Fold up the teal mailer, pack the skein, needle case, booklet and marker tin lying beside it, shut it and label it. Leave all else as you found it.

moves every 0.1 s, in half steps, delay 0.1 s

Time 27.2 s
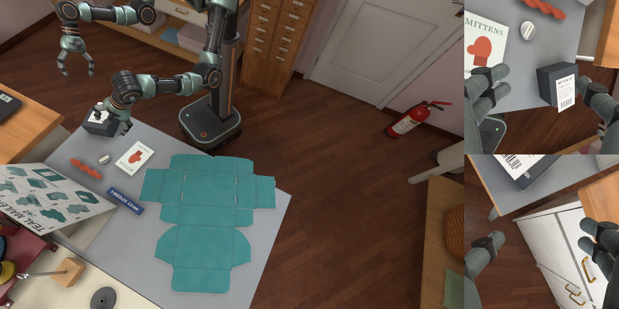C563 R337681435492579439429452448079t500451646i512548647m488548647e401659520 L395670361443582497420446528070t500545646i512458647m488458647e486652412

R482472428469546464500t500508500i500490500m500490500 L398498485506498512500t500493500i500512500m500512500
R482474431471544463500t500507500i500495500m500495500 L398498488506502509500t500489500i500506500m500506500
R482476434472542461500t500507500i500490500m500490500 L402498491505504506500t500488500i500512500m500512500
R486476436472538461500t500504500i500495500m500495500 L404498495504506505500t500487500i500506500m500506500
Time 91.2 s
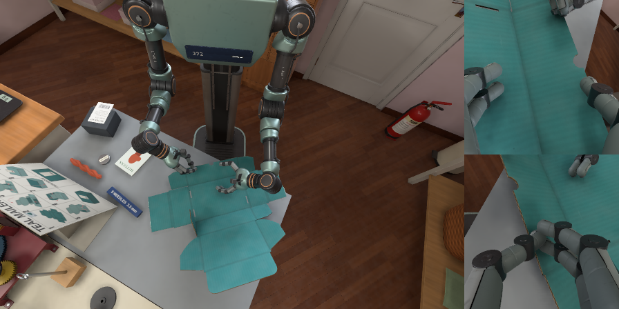C563 R472710336564577491496492400000t500496644i512503646m488503646e437677421 L503715329422556529503457590085t500552645i512450647m488450647e553671391

Rt500501500i500499499m500498499 L500498503
hold
Rt500499501i500501500m500501500
Rt500481507i500518505m500520506
Rt500453508i500545506m500546506
Rt500437501i500565500m500562500
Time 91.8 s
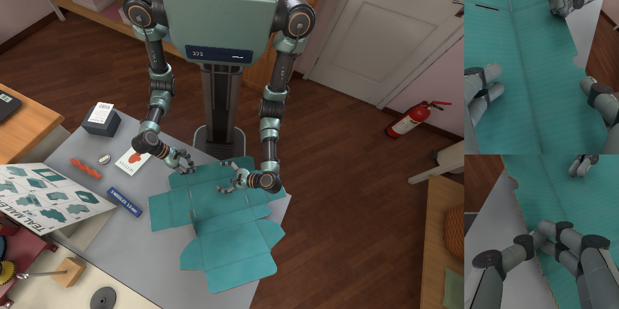C563 R472710336564577491496492400000t500492646i512508647m488508648e437677420 L503715330422556529503457590085t500552645i512450647m488450647e553671391

Rt500451496
Rt500471493i500530494m500529494
Rt500487496i500511496m500514496
Rt500493497
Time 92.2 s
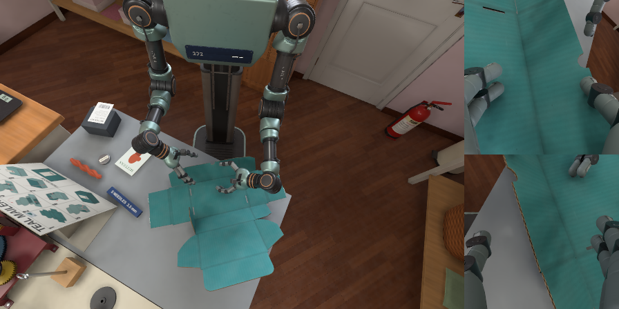C563 R472710336564577491496492400121t500431648i512570649m488567649e437677420 L503715330422556529503457590085t500552645i512450647m488450647e553671391

hold
R502490501 L499492502t500502500i500498500m500498500
R500468500t500501500 L499470502498500503500
R496454495498492503500 L507454500492504504500t500504500i500495500m500496500
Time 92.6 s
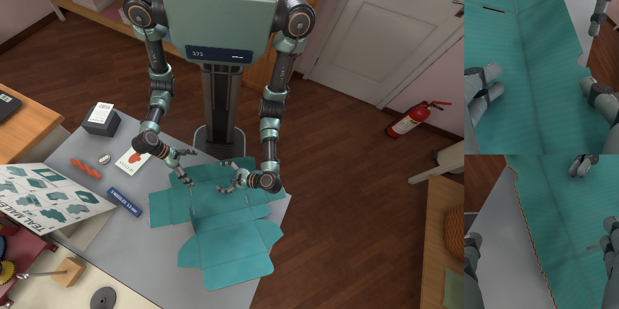C563 R472710336564577491496492400126t500424645i512574647m488574647e437677420 L503714330422556529503457590085t500552645i512450647m488450647e553671391

R489464479490474510500 L524462498477518500500i500496500
R482480464482456514500 L539476495462530497500t500505500i500495500m500495500
R480490457478448516500 L547484491455536493500
R478492456477446517500 L550486490452536491500t500504500i500496500m500496500
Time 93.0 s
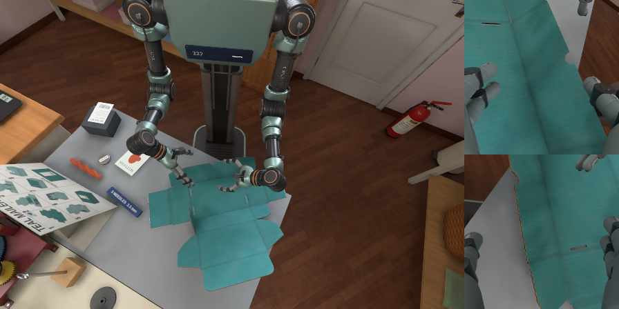C563 R470703332560580496514485402126t500425645i512574647m488574647e437676412 L508707329426560529514472595094t500556645i512445647m488445647e554671391

R479490459475448516500 L550486493450534490500t500503500i500497500m500496500
R477490460475448516500 L550486497450532487500t500504500i500496500m500496500
R479490461474448518500 L550486497452530487500t500504500i500496500m500496500
R480492460474450518500 L549488495455530483500t500504500i500495500m500496500
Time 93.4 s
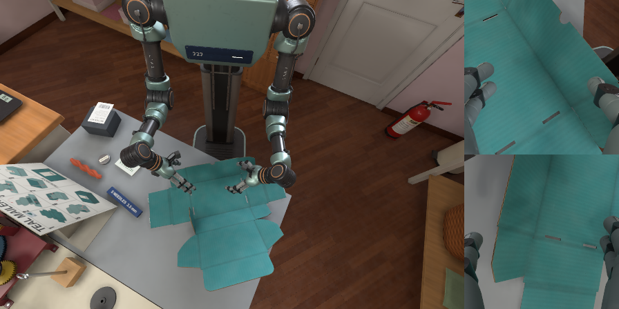C563 R465702323550586504551473418126t500425645i512574647m488574647e438673398 L519705326437575522537504593103t500560646i512441647m488441647e557672393

R480498460474450521500 L548490493460530480500t500504500i500496500m500496500
R479506459476450525500 L548494493464530478500t500504500i500496500m500496500
R480512460481450525500 L550504493464530475500t500504500i500496500m500496499
R480516460483450525500 L552512494466532469500t500504500i500496500m500496500
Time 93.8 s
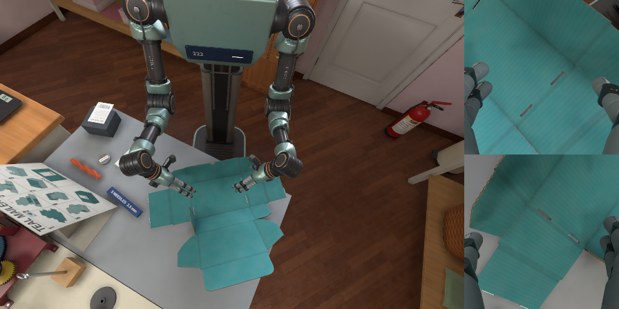C563 R460702314535593504581471449126t500425645i512574647m488574647e441669389 L529703325452587509558524578113t500566645i512436647m488436647e560673396

R482518461485450524500 L549516495472532454500t500503500i500497500m500496500
R480518460484450521500 L548514493477532445500t500503500i500497500m500496500
R479518461483450519500 L548514493485534454500t500503500i500497500m500497500
R478520463481448521500 L552516492491538466500t500504500i500496500m500497500
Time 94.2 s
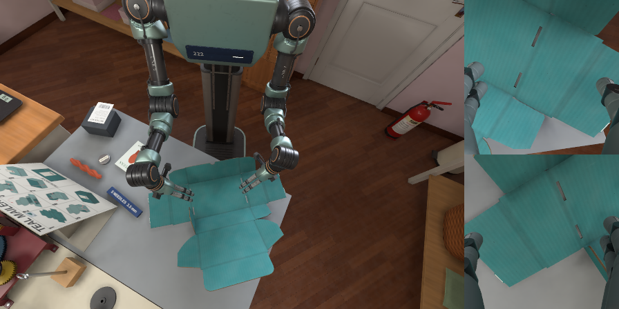C563 R456706305518598503597483485126t500425645i512574647m488574647e445665382 L541707322481598497581518556123t500570645i512431647m488430647e554674400

R481520463483448522500 L554516491492540474500t500504500i500497500m500497500
R484522465485452519500 L550520493494538478500i500498500
R490532480490472510500 L530534497497524488500
R495544494495490504500 L510544500
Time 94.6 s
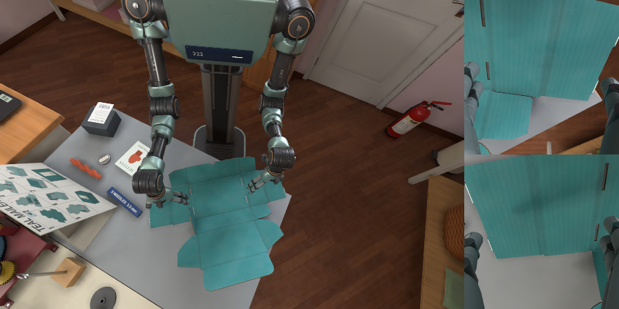C563 R451711297503600495597498523126t500425645i512574647m488574647e447662379 L552711320500600494595502531126t500575645i512426646m488426647e554674401

R498544503 L499542502
R500536503 L498536503
R500528503 L498530503
R500520503 L499522502
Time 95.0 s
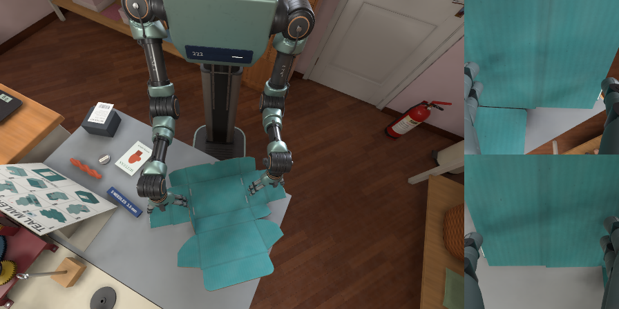C563 R450720296502600493596500527126t500425645i512574647m488574647e447663379 L554720320502600493596500527126t500576645i512426646m488426647e555675402

R499510502 L500510500
hold
Lt500499500
Rt500499500
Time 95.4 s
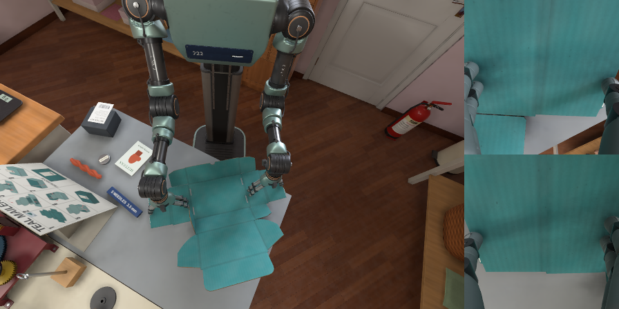C563 R450722296502600493596500527126t500425645i512574646m488574647e447663379 L554722320501600493596500527126t500576645i512425646m488426647e555675403

R499504504m500500499
R500504510502504501500 L501502498501502498500t500499501
R497504518502506501500 L501502496501506498500i500501501
R498504526500508500500 L504502491500508497500
R497504533500510500500t500501500 L507502490498510499500t500498501
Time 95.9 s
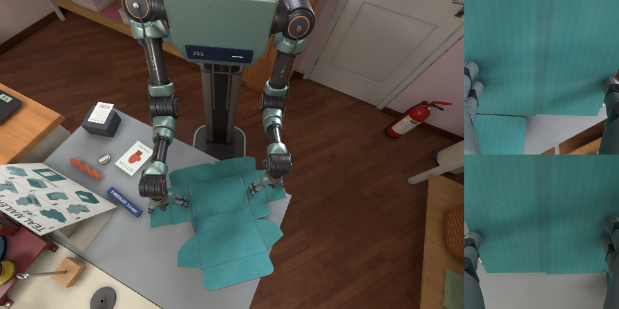C563 R450722297502600493597500525126t500424645i512574646m488574646e447664380 L554722319501600493597500525126t500576645i512425646m488426647e555675402

R499504537502512501500t500501501m500500501 L507504488500512500500i500502501
R499504537502514501500t500502501 L505504486501512498500
R497504538502514501500i500499501 L501502483501514498500t500499500i500503501
R489504537502514501500m500499500 L495504481500514500500
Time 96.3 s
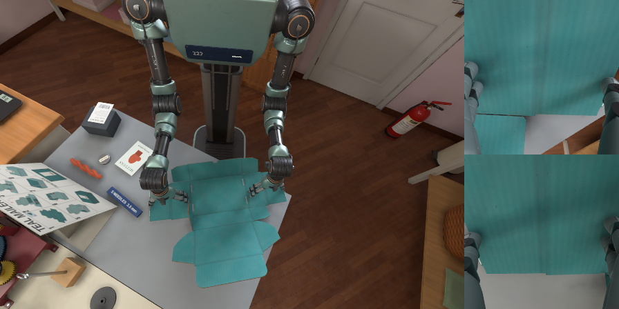C563 R450722303502600493599500517126t500424645i512574646m488575647e448667387 L555722317501600493599500517126t500575646i512425646m488426647e556674400

R484504538502514501500 L487504480498514499500i500503501
R478504536502514501500 L482502481498514499500
R473506535500514500500 L475504483501512498500
R471504531500512500500t500501500i500497501 L472504487501510498500t500498501
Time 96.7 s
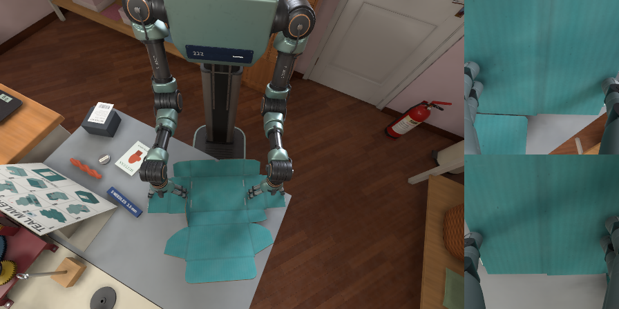C563 R447722310501600493600500507126t500425646i512576646m488574647e447670393 L553722313500600493600501507126t500576645i512426647m488426647e555673396

R474504528503510500500i500496501 L473504489500510497500
R479504521503506500500 L478504493
Ri500496501 L485504496498504499500t500497501
Ri500496502
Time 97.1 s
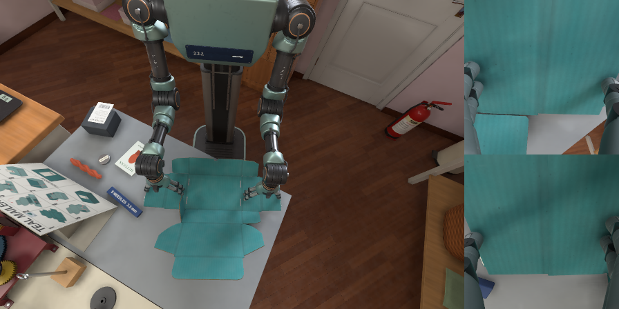C563 R442722314500600493600500500126t500426646i512575646m488574647e444672398 L548722310500600493600500500126t500575645i512426647m488426647e551672393

Ri500495502
Li500501500
R496498505i500497501m500499500 L499496502
R496468505t500507502i500493502m500494502 L499470502t500492503i500505502m500506502
R502442504501504498500t500515505i500488504m500488504 L495442506502496501500t500484505i500512504m500512504
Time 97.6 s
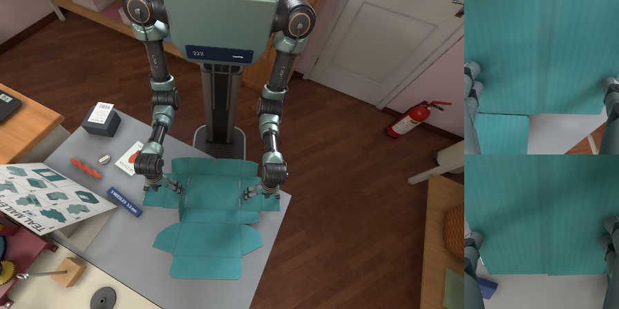C563 R442722315500600493600500500126t500426646i512574646m488573647e443672398 L548722310499600493600501499126t500575645i512427647m488426647e551672393

R520442507507518488500t500525505i500481505m500481505 L487434523503486512500t500473505i500520505m500521505
R538458513514532478500t500522503i500483503m500483503 L480444540505474524500t500475503i500520504m500520504
R546468515515538474500t500492496i500504497m500505497 L477454550507468530500t500509495i500495496m500495496
R546472515513538472500t500486494i500509495m500510495 L474454551507468530500t500516494i500489495m500489495
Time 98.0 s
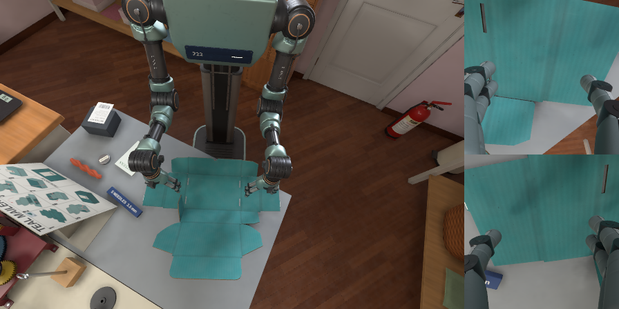C563 R446712316508600498599492487091t500449651i512556651m488556651e443672395 L545711314492599494599509509087t500549651i512445652m488445652e552672395

R545474514515536471500t500488495i500508496m500508496 L473454552507468533500i500490495m500490495
R544474515515536471500t500500498i500501498m500501498 L470456553507466533500t500499499i500498499m500498499
R544472515516538469500i500497499m500497499 L470456553509466532500t500484501i500511501m500511501
R544474515517538471500t500508500i500498500m500498500 L471460551510466533500t500496500i500504500m500504500
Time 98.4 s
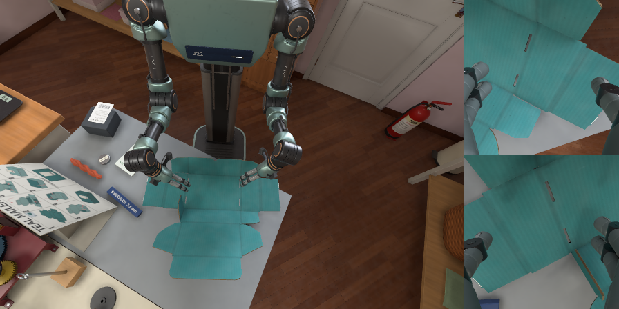C563 R456706319528596503588475460110t500436646i512563647m488564647e442671394 L539701325470595494590530533111t500564646i512436647m488436647e559675402

R543476513520536470500t500516501i500492502m500492502 L468474549510466533500i500502499m500502499
R544482511523536473500t500502500i500495500m500495500 L463492545510466533500t500502499i500498499m500498499
R542496501525536474500t500498499 L460504543510466533500t500488500i500508501m500508501
R539508492524536475500t500496499i500498499m500498499 L457510543509464534500t500498500i500504500m500504500
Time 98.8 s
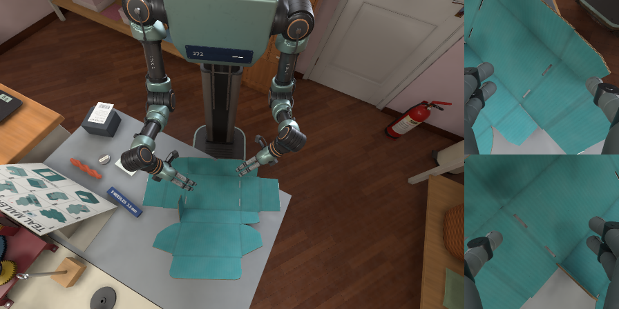C563 R466702322548587506568467434092t500448646i512557648m488557648e440671395 L531696335451587491570545556100t500558646i512441647m488441647e565676413

R536512489523536477500i500496500m500497500 L456514542509464534500t500500499i500503499m500503499
R537512491521536479500t500503500i500496500m500496500 L456514542509464534500t500502499i500502499m500502499
R537514491520536477500t500504500i500495500m500496500 L456514545509464534500i500504499m500504499
R537514491518536476500t500504500i500496500m500496500 L456514545507466533500t500498500i500505500m500505500
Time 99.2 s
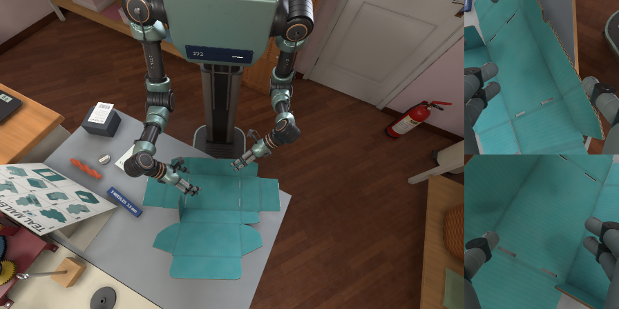C563 R474704319564577505542471414092t500444645i512553647m488554647e439672395 L522698343435573481540554574091t500554646i512446647m488446647e566676431

R537514491518536476500t500503500i500495500m500496500 L457512543507466533500t500497500i500504500m500505500
R539514492518536476500t500507500i500495500m500496500 L459518537507468530500t500497500i500505500m500506500
R537514491517534478500t500503500i500495500m500496500 L467534517504480518500t500497500i500504500m500504500
R536520492515530481500t500506500i500495500m500495500 L476552499t500497500i500505500m500505500
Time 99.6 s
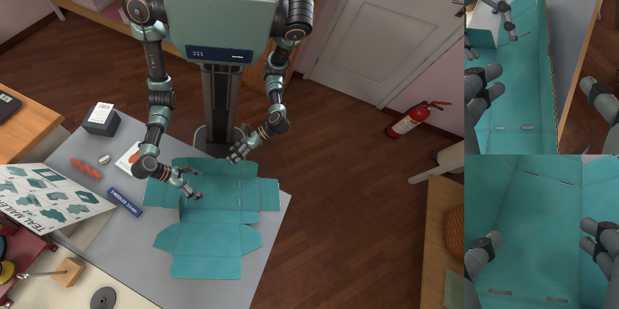C563 R483706317577564496513479403082t500449645i512548647m488549647e440673398 L513701351425558467506555583082t500551645i512451646m488452646e559671450

R532530491508518489500t500507500i500495500m500495500 L481560488t500497500i500504500
R529538495i500495500m500495500 L484556488500500500500t500497500
R526542495t500506500i500495500m500495500 L490532493t500496500
R522540497t500504500i500495500m500495500
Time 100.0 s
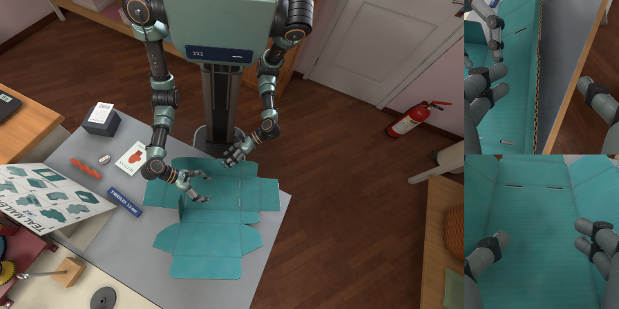C563 R490713314581557489497486401069t500457645i512542647m488544647e443673400 L508713350425556465502554584074t500548645i512456646m488456646e552671449

R514538498t500504500i500495500m500495500 Lt500496500i500505500m500505500
R504536501t500505500i500495500m500495500 Lt500499500i500501500m500501500
R500538503i500496500m500495500
R498538503500500503500m500498500 Li500498500m500498500
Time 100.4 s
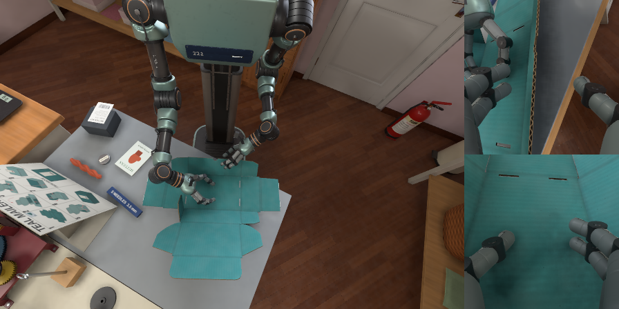C563 R493721314581557489497486401058t500462645i512536647m488538647e445672398 L508714349425556465502554584068t500544645i512459646m488459646e552671449

R497540500t500511499i500492499m500492499
Rt500518497i500486497m500487497
Rt500513499i500492499m500490499 L500502493
Rt500512499m500491499
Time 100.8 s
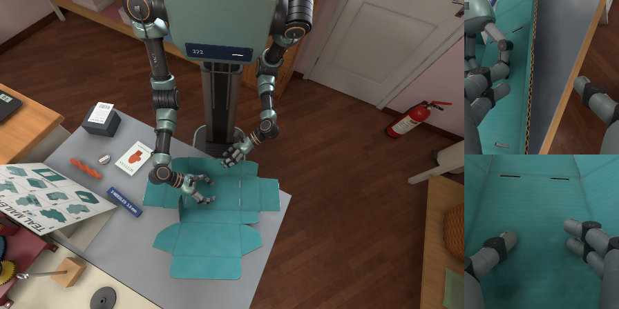C563 R494721314582556491498487401051t500464644i512528646m488536646e445671396 L507713351425556465502555584070t500544645i512457646m488457646e552671449

Rt500503500i500503501
Rt500500501i500505501m500495501
Rt500498501m500497500
Rt500497501i500504500
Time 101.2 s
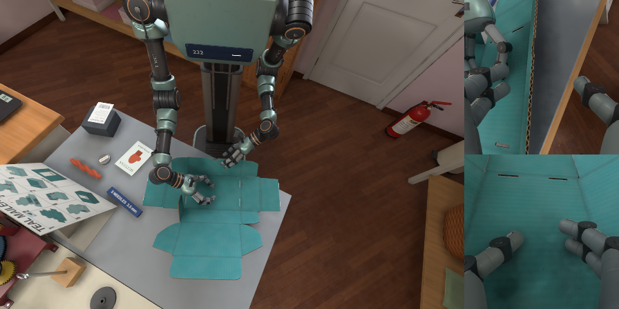C563 R494721313582556490497485401042t500471644i512527646m488534646e445672396 L507714350425556465502555584070t500544645i512457646m488457646e552671449

Ri500503500m500498500 L499500494
Rt500497502m500499501
Rt500496502i500502500
Ri500502500m500500501
L499498482504500501500
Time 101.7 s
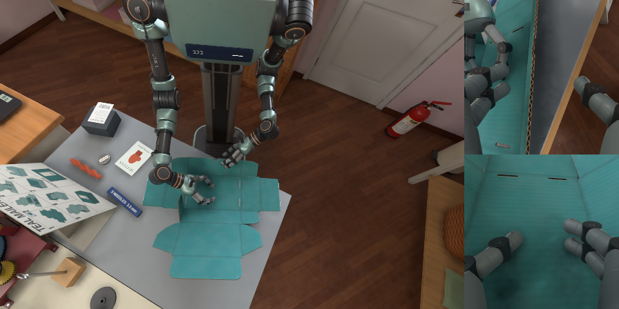C563 R494721313582556490497485401045t500470644i512531646m488533646e445672396 L507713350425556465502555584070t500544645i512457646m488457646e551671449

L498494463510500500500
L497490450513500500500
L497490448514500501500m500499500
L497488448522500501500
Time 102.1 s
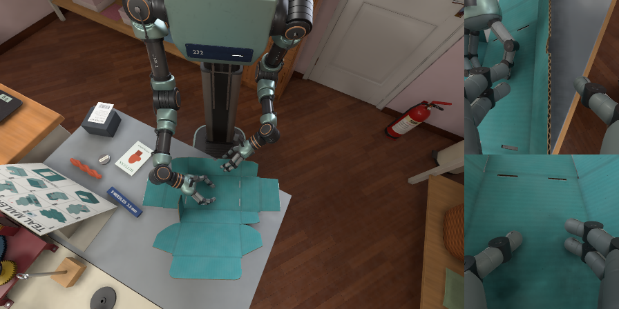C563 R494721313582556489497485401046t500470644i512532646m488533646e445672396 L507712345425558468502550586070t500544645i512457646m488457646e551674442

L494486448534500501500i500499500
L492490451544502501500t500502500i500497500m500498500
L492496454550502503500t500501500i500499500m500499500
L494502455552500504500t500504500i500496500m500496500
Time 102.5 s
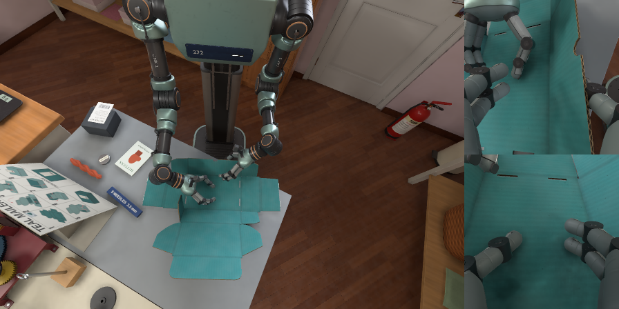C563 R494721313582556489497485401046t500470644i512533646m488533646e445672396 L506710335424563482502529596072t500545645i512456646m488456646e551676424

L496508459550500503500t500502500i500499500m500499500
Rt500496502 L495510466550500503500t500505500i500496500m500496500
L495510476552500502500t500502500i500499500m500499500
L496510485550500500500t500504500i500496500m500496500
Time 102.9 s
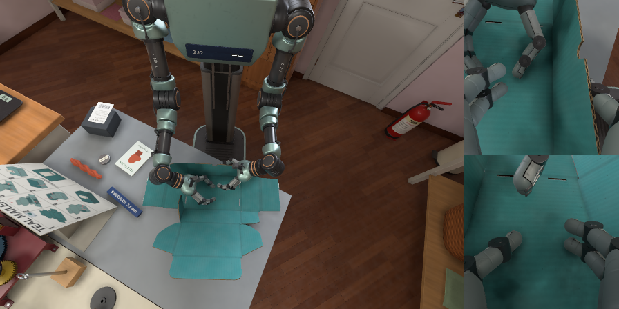C563 R494721313582556490497485401046t500470644i512533646m488533646e445672396 L505711329422563506502493600078t500549645i512454646m488454646e553675403

L496510489549500502500t500503500
L498518493534498501500
L499528494516500499500
L501536496t500499500
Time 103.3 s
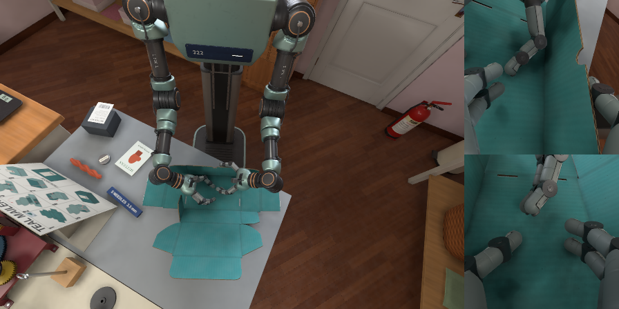C563 R494721313582556490497486401046t500470644i512533646m488533646e445672396 L504713327422556526502460592087t500554645i512451646m488451646e553671390

L499536494500500500500t500497500
L501534498
L502532504t500497500m500494501
L501530506t500496501m500491502
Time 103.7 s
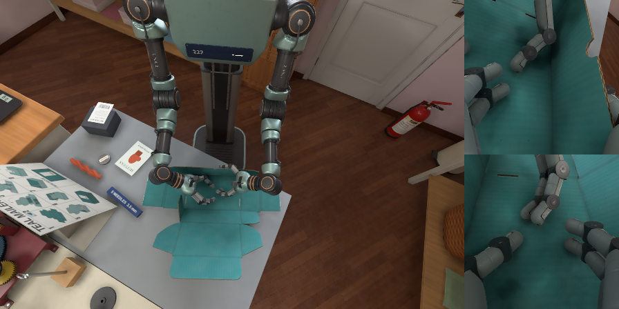C563 R494721313582556490497485401045t500471644i512533646m488533646e445671396 L504716326421556525502462592083t500554645i512450646m488457645e553670388

Lm500489501
Rt500498501i500498500m500498500 Lt500495501m500487501
R494522508t500501501i500495500m500495500 Lt500495501m500486501
R489498512t500505500i500492500m500493500 Lt500495501m500484501
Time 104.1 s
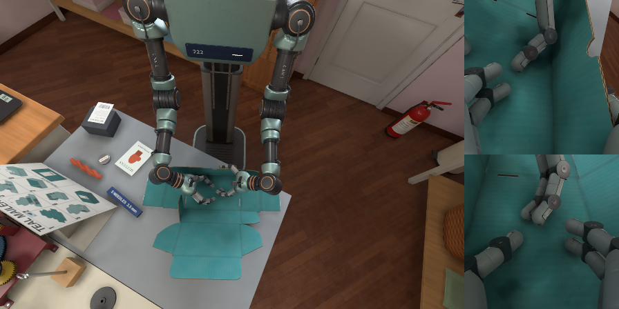C563 R494721313582556489497485401045t500471644i512532646m488534646e445671396 L504716326422557525502462592082t500553645i512450646m488457646e553670388

R468482516t500511498i500488498m500486498 Lt500495501m500482501
R443472519t500518494i500483496m500479496 Lm500480501
R421472521492492504500t500520493i500483495m500481495 Lt500495501m500477500
R417478517482484507500t500491503i500506502m500503502 Lt500495501m500475500
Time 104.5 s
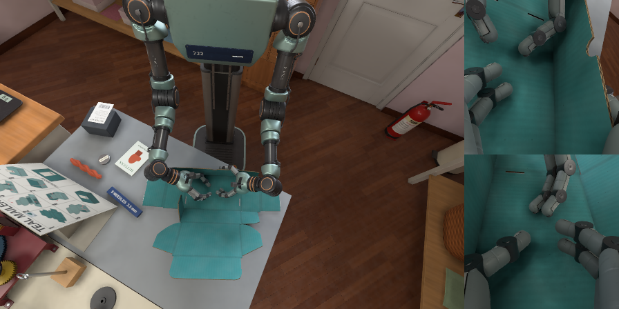C563 R487718316581558489497486401021t500483642i512520644m488522645e441674401 L504717325422557526502461592080t500552645i512450646m488460646e553670388

R447488507486486505500t500484506 Lt500495501m500473499
Lm500472498
R500502500t500490502 Lm500471498
R501500498500500500500t500493501 L501500498500500500500m500469497
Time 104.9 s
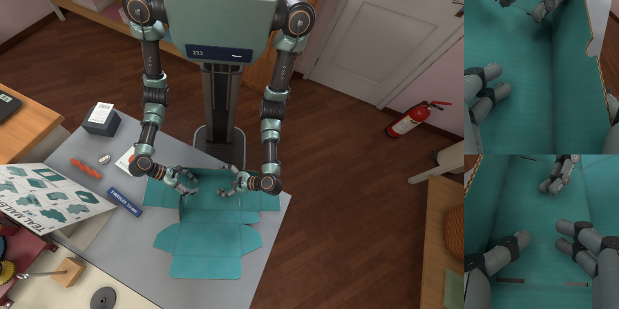C563 R476715319580560491506477403029t500478645i512524646m488523646e433674403 L504716326422557525502462592080t500551646i512450646m488458647e553670389

Rt500494501 Lm500468497
Rt500496501 Lm500470495
Lt500499500
Lm500479495
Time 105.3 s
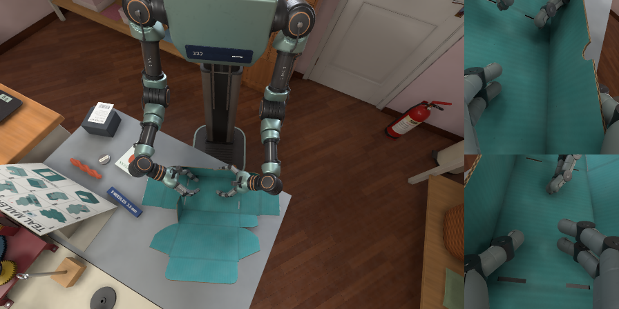C563 R476715318580560491506477403037t500471646i512525646m488525647e433674403 L504715325422557524502463593083t500548646i512450646m488447648e553671389

Lt500501499m500481495
R498502499t500500499 L500516503t500499499i500502500m500492498
R492502501499498502500t500501499 L501532508510500497500t500495499i500506500m500501500
R476498505494492505500t500506499i500497500m500498500 L502544517514500498500t500490500i500509500m500506501
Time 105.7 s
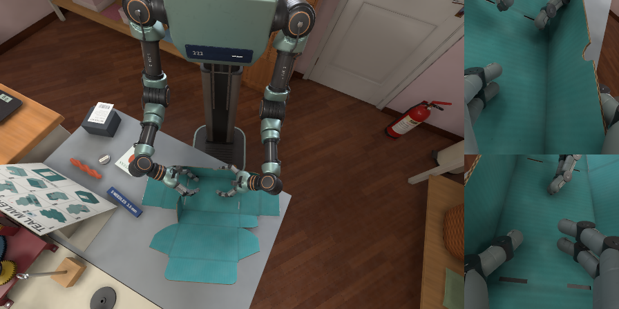C563 R476715319580560491506477403037t500471646i512525646m488525647e433674403 L504715325421557524503464593084t500548645i512450646m488445646e553670389

R447490510484482508500t500507498i500496499m500495499 L503546520515500496500t500492500i500506500
R418484516475474513500t500513496i500490497m500489497 L503544522t500496501i500501501m500500502
R408488515465466516500t500519493i500484495m500483495 Lt500499501i500497501m500498502
R412496513458460519500t500517494i500486496m500485496 Lt500500501i500496500
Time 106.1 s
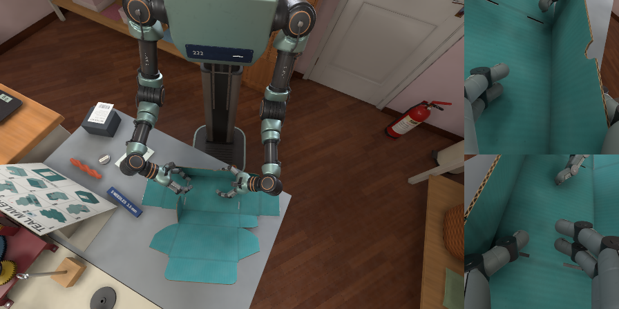C563 R466713321577564493518468407023t500480644i512521645m488520646e426673403 L503716324421556524502464593075t500545645i512457647m488449645e553670388

R415502513457456520500t500514495i500488497m500488496 Lt500501500m500496502
R418502516457454520500t500507498i500492499m500492498 Li500498500
R427502520457456520500t500488507i500509505m500508505 Li500498500m500495502
R437502533454454521500t500489506i500508504m500507504 Lt500499500m500495501
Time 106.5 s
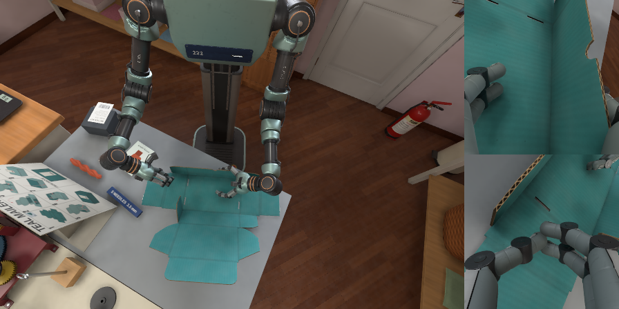C563 R447713324569572495550447431000t500497638i512506642m488505642e413671406 L503716324421557523502465594080t500549645i512454647m488449645e553670389

R468504559454454521500t500493506i500504504m500505504
R493506582453454522500t500499501i500500501m500500501 Lt500499500m500494501
R511508588456456522500t500509496i500492497m500493497 Lt500500501i500499500
R523512575461460518500t500504500i500495500m500495500
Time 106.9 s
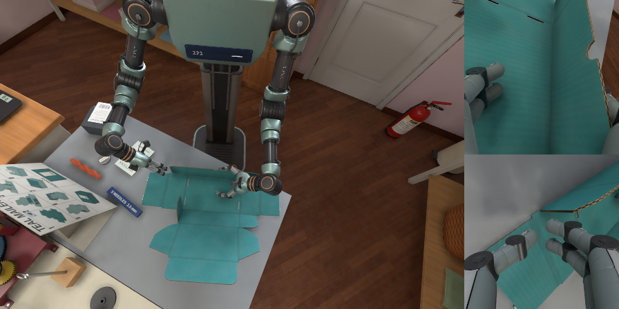C563 R439714336559580490576441472008t500487645i512512646m488511646e404669421 L503716324421557523502465594082t500550645i512453647m488449645e553670389

R547524543469468514500t500501502i500497501 Lt500499500
R564532511477476510500t500499503i500499502m500499502
R546522472t500502501i500496501m500497501
R520510447499496502500t500503499i500497499m500498499
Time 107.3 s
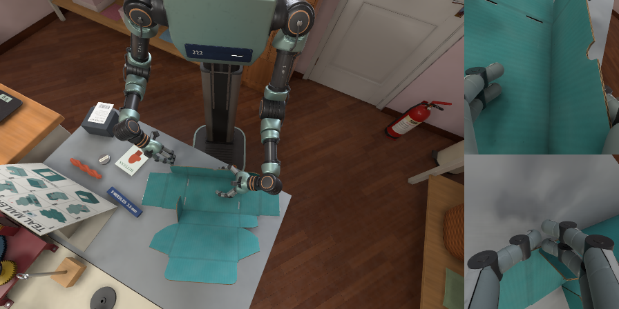C563 R447719346553583484585447505000t500491645i512508647m488507646e411671434 L503716325421557523503465594084t500551645i512452647m488448645e553670389

R504502428506500499500t500510495i500492496m500492496
R504498422510500500500t500518491i500486493m500486493
R519496422512500501500t500522487i500483491m500482491
R539496429512500501500t500514493i500489495m500488495
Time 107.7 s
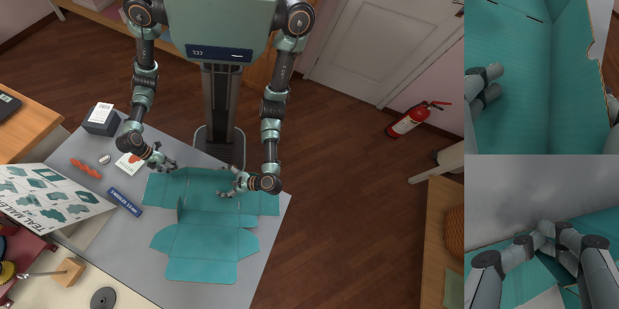C563 R450720334553584487585447506000t500496643i512503645m488503645e419674420 L503716325421557523502465594083t500550645i512452647m488448645e553670389

R559496442514500498500t500507497i500494498m500494498
R571498459515500496500t500500499i500499500m500499500
R576500480516496492500t500498500i500501500m500501500
R577502501518490489500i500501500m500501500
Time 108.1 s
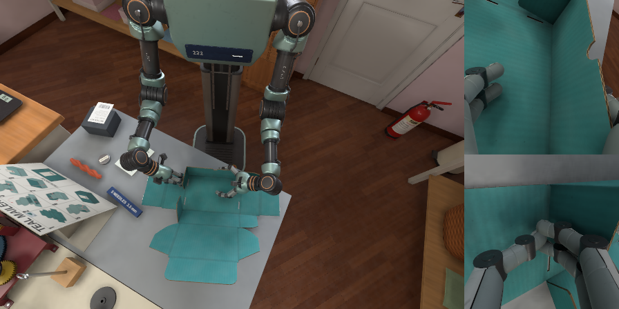C563 R460719322554584495584446501000t500496644i512503645m488502646e432674403 L503716325421557523502465594083t500551645i512452647m488449645e553670389

R574504521522486484500
R563504533522486484500
R535502524513492490500
hold
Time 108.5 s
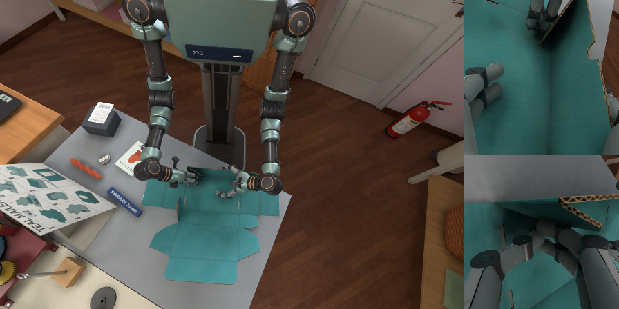C563 R476720325562577512578437499000t500495644i512503645m488503646e441672397 L503716325421557523502465594083t500551645i512452647m488449645e553670389

R500500500
R492500494498502503500m500499500
R458498476487510510500
R422496464475516519500t500501500
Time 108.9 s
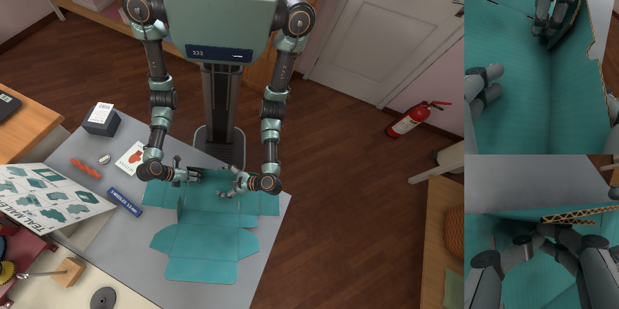C563 R477719326563577513577437499000t500495644i512504645m488503646e441672397 L503716325421557523502465594083t500551645i512452647m488449645e553670389

R400494477474514518500
R399494494482512511500
R427494497503518500500
R460494490524528491500i500499500
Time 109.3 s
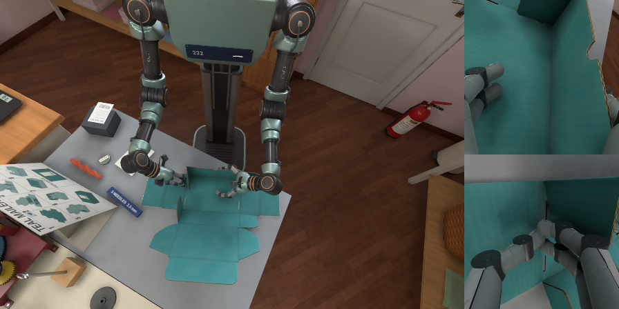C563 R458718321554584495584446500000t500495644i512504646m488503646e429674403 L503716325421557523502465594083t500551645i512452647m488448645e553670389

R479496484539536485500
R486496482543538483500
R488496483545538481500
R486496485546538479500
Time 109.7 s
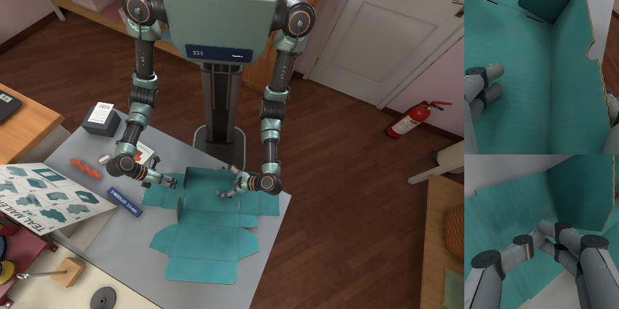C563 R451717319562579500575442468000t500495644i512504646m488503646e422671398 L503716325421557523502465594083t500551645i512452647m488449645e553670389

R486496485545538481500
R488496483545538481500t500501500
R493494482545538481500
R500490480545538481500t500502500
